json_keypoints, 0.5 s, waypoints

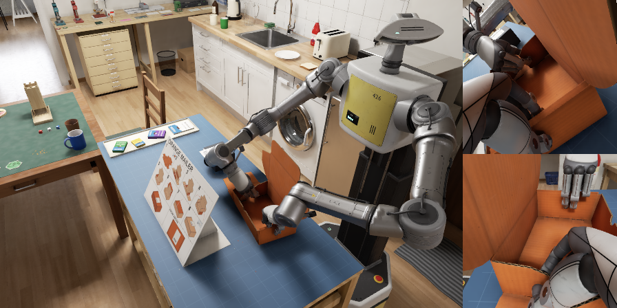R 514 -125 30, -57 6 -82, 18 98 -5, 0, tips 18 43 121, 20 57 122, 7 49 68, -11 47 60. L 572 101 54, 0 0 -100, 13 99 0, 3, tips 17 -41 133, 25 -61 134, 6 -61 133, -11 -44 68. Base. Camera 1076 748 992, -37 -72 -59, -89 46 -1
{"right": {"points": [582.6, -132.8, 128.1, 512.6, -134.9, 30.1, 516.2, -115.2, 29.2], "thumb": [18.5, 42.9, 121.2], "index": [20.0, 56.5, 121.9], "middle": [7.3, 48.6, 67.7], "ring": [-10.8, 46.8, 59.8]}, "left": {"points": [571.9, 100.8, 174.4, 573.5, 112.8, 54.4, 570.5, 89.5, 54.4], "thumb": [17.1, -41.2, 133.1], "index": [24.9, -60.9, 133.6], "middle": [6.2, -60.8, 132.8], "ring": [-10.7, -43.9, 68.4]}, "base": [0.0, 0.0, 0.000]}

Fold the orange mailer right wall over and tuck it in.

{"right": {"points": [581.3, -133.5, 120.8, 511.1, -136.0, 23.0, 514.6, -116.3, 22.0], "thumb": [21.5, 69.1, 107.3], "index": [24.9, 32.9, 105.3], "middle": [7.3, 48.7, 67.6]}, "left": {"points": [574.5, 120.7, 174.5, 573.6, 113.7, 54.3, 571.2, 93.6, 57.2], "thumb": [21.1, -77.2, 114.1], "index": [22.2, -46.5, 127.1], "middle": [5.6, -47.0, 125.8], "ring": [-10.7, -45.0, 62.5]}, "base": [0.0, -0.1, 0.000]}
